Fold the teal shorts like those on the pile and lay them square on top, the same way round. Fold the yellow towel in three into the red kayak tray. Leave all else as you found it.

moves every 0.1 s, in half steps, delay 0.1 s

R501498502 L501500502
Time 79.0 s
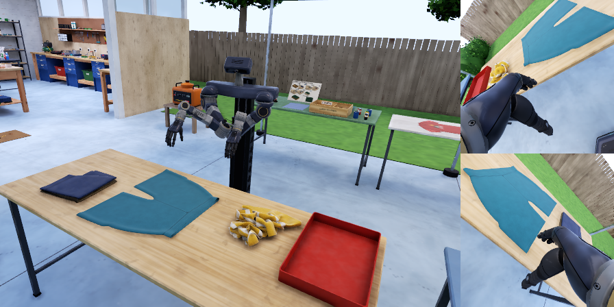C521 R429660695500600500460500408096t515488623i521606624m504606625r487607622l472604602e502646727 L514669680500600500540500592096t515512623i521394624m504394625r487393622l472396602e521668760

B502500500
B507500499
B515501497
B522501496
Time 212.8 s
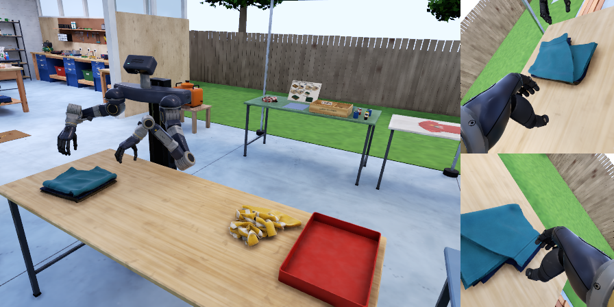C521 R287658643499600501491501400060t515509624i521584625m504584625r488585621l472588609e254634731 L374659619498600500591502540061t515491624i521416625m504415625r487415621l473412610e449666637

R470496574499530498500m500501500 L547494486501480497500e550476507
R482498546500518500500 L529496491501488497500e530484504
hold
hold
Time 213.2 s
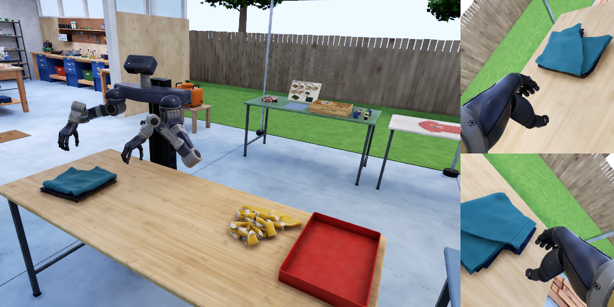C521 R282658656500600500473499404061t515509624i521585625m504585625r488586621l472589609e258637747 L382658617500600500586500552062t514491624i521415625m504415625r487415621l473411609e458662638

hold
hold
hold
L504498503
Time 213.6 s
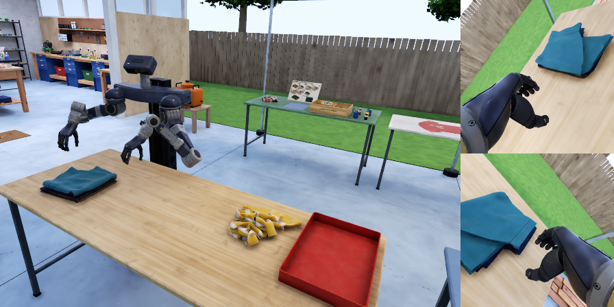C521 R282658655500600500473500404061t515509624i521585625m504585625r488586621l472589609e258637746 L382658616500600500586500552062t514491624i521415625m504415625r487415621l473411609e458662638

R501498502
R501498502
hold
hold
B500501500
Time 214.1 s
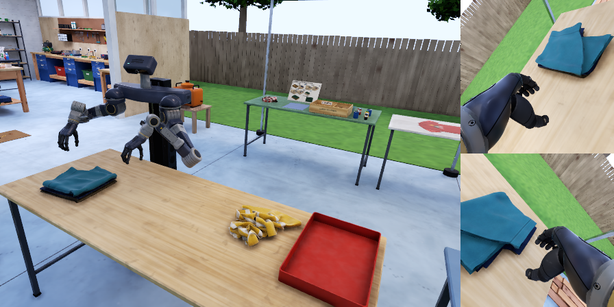C521 R282658655500600500473500404061t515509624i521585625m504585625r488586621l472589609e258637746 L382658616500600500586500552062t514491624i521415625m504415625r487415621l473411609e458662638

B499504500
B498509499
B497514499
B497519499
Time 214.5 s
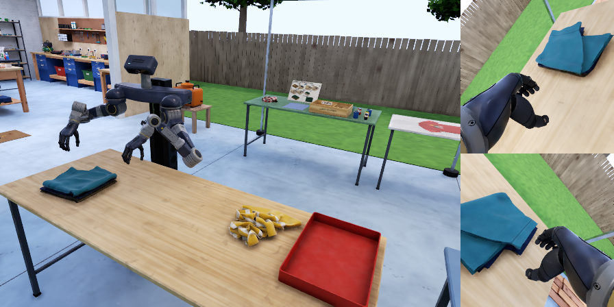C521 R284658655500600500473500404061t515509624i521585625m504585625r488586621l472589609e260637746 L384658616500600500586500551062t514491624i521415625m504415625r487415621l473411609e460662637

L505500502 B496523498
B495528497
B493532498
B493536498
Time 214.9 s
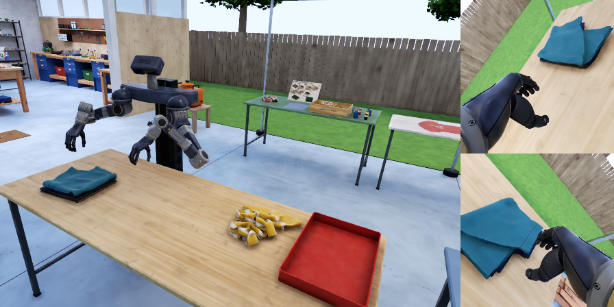C521 R294658653500600500472500404061t515509624i521585625m504585625r488586621l472589609e270637745 L395658613500600500586500551062t514491624i521415625m504415625r487415621l473411609e470662635

B492540497
B492544496
B491548496
B490552496
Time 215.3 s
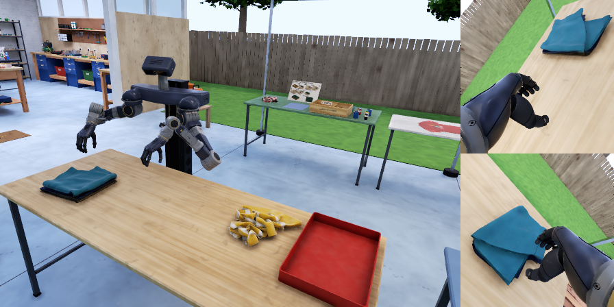C521 R312658650500600500471500404061t515509624i521585625m504585625r488586621l472589609e288637742 L412658609500600500587500550062t514491624i521415625m504415625r487415621l473411609e486662630

B490555496
B489557496
B489560496
B488563495
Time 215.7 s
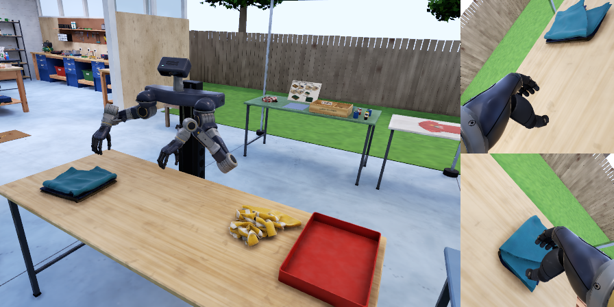C521 R336658645500600500470500405061t515509624i521585625m504585625r488586621l472589609e312637737 L435658603500600500587500549062t514491624i521415625m504415625r487415621l473411609e509662623

B488565495
B487567495
B487569495
B487570495
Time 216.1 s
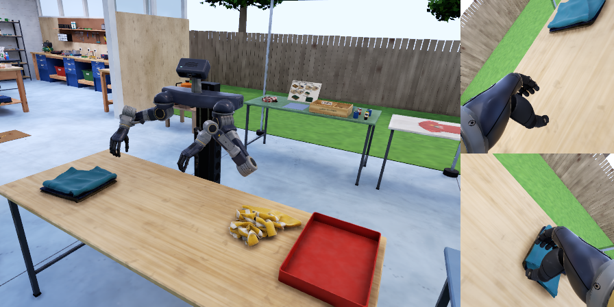C521 R364658639500600500469500405061t515509624i521585625m504585625r488586621l472589609e340637732 L462658596500600500588500548062t514491624i521415625m504415625r487415621l473411609e536662615

B487571495
B486572494
B486572494
B486572495
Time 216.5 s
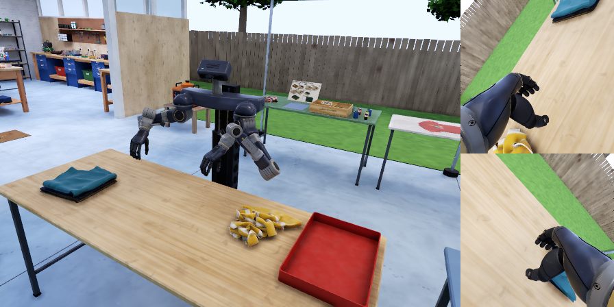C521 R394658632500600500467500406061t515509624i521585625m504585625r488586621l472589609e372637725 L492658587500600500589500546062t514491624i521415625m504415625r487415621l473411609e565662605

B487572495
B487572495
B487571495
B487570494
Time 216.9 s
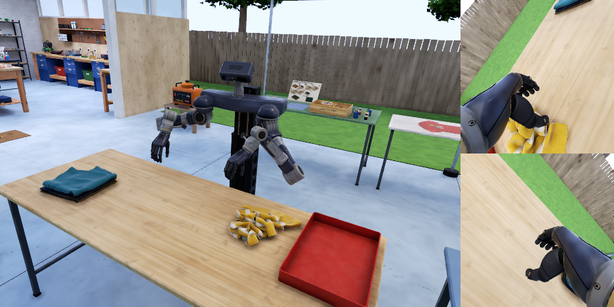C521 R424658624500600500466500406061t515509624i521585625m504585625r488586621l472589609e404637718 L521658578500600500589500545062t514491624i521415625m504415625r487415621l473411609e595662594

B487568494
B487566495
B488564496
B489562496
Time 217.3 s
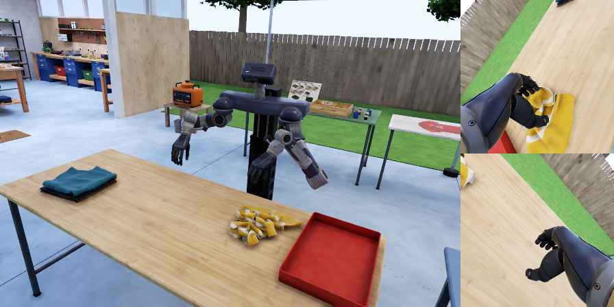C521 R452658617499600500464500407061t515509624i521585625m504585625r488586621l472589609e434637711 L549658569500600500590500543062t514491624i521415625m504415625r487415621l473411609e623662584

B489559495
B489557495
B489554496
B490550497
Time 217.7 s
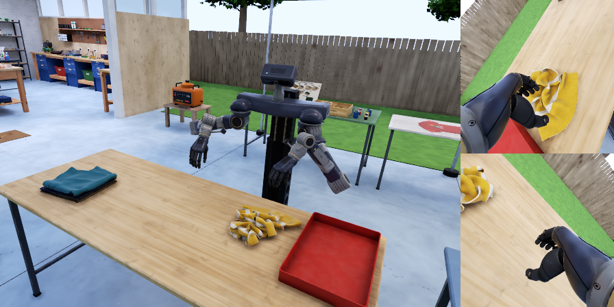C521 R477658610500600500463500407061t515509624i521585625m504585625r488586621l472589609e460637704 L572658560500600500591500542062t514491624i521415625m504415625r487415621l473411609e648662574

B491546497
B492543497
B493539497
B494535497
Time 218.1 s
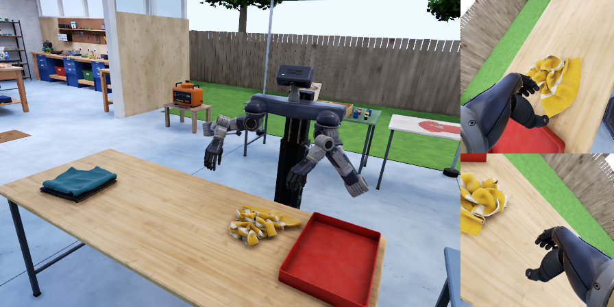C521 R496658604499600500462500408061t515509624i521585625m504585625r488586621l472589609e481637698 L591658554500600500591500541062t514491624i521415625m504415625r487415621l473411609e667662567

B494530497
L499498503 B495526498
B496521499
B497517499
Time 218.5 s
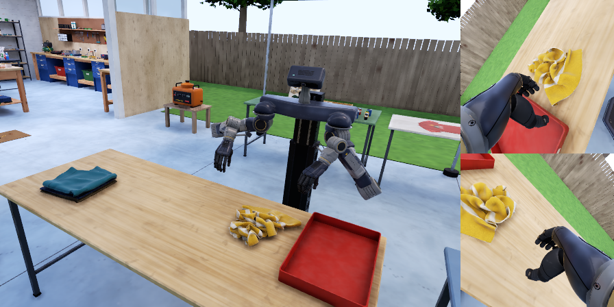C521 R508658600499600500461500408061t515509624i521585625m504585625r488586621l472589609e494637694 L603658549500600500591500540062t514491624i521415625m504415625r487415621l473411609e679662562

B498512499
B499508499
hold
hold
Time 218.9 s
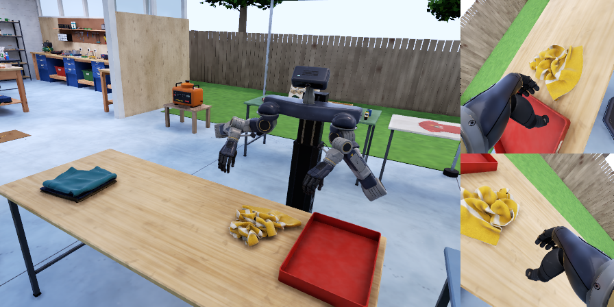C521 R512658599499600500461500408061t515509624i521585625m504585625r488586621l472589609e500637692 L607658548500600500592500540062t514491624i521415625m504415625r487415621l473411609e685662559

hold
R517510489498498501500t500501500i500499500m500499500r500499500l501498500 L490506508496496505500t501497500i500502500m500501500r500501500l500502500
R533522473498496501500t501500500r500498500 L483516511492492511500t501492500i500505500m500502500r500502500l500504500
R539526467498494501500t500505500i500497500m500498500l500498500 L482520510493490513500t501496500i500502500m500501500
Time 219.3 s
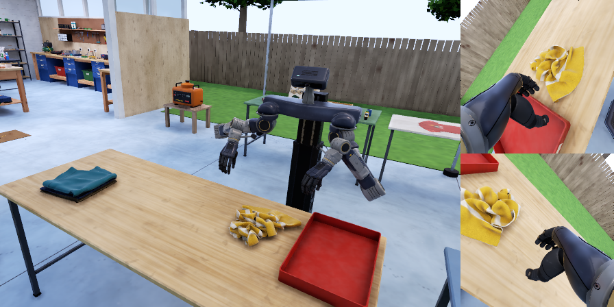C521 R514660597499600500462499408061t515509624i521585625m504585625r488585621l473587610e500637691 L605659549497600498591503542060t515490624i521416625m504415625r487415621l473413610e684663560

R538526470498494501500t500502500i500498500m500498500r500498500l500499500 L482522510493490513500t501489499i500507500m500504500r500503500l500502499
R536528474497496499500t500507500i500496500m500498500l500499500 L482524510492490514500t500499500i500502500m500501500
R534530475497496499500t500501500i500498500m500498500r500498500l500498500e495514471 L484524509492490514500t500493499i500505500m500503500r500503500l500502500
R530530476496496502500t500505500i500497500 L488526507492490514500t499504500i500499500m500503500
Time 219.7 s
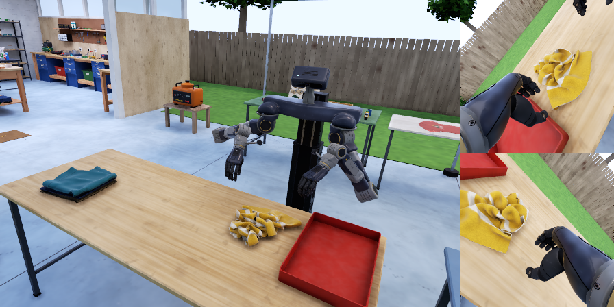C521 R522666590500600498465498406053t515514625i521581625m504583626r488583621l473585610e498641683 L600664550488599492586515548048t516482624i521422625m504418625r487418621l473416609e683672570

R529530477496496502500t500499500i500499500r500498500l500498500 L489530504492490514500t499502500i500501500m500504500r500503500l499503500
R529532477497494499500m500498500 L490532503492492511500e485540602
R527534478498494501500t500499500m500499500r500498500l500498500 L490532503492492511500t500499500i500502500m500503500r500503500l500503500e499524594
R524534482498496501500t500505500i500498500m500499500 L491530500491490512500t500495500i500503500m500501500e528504571
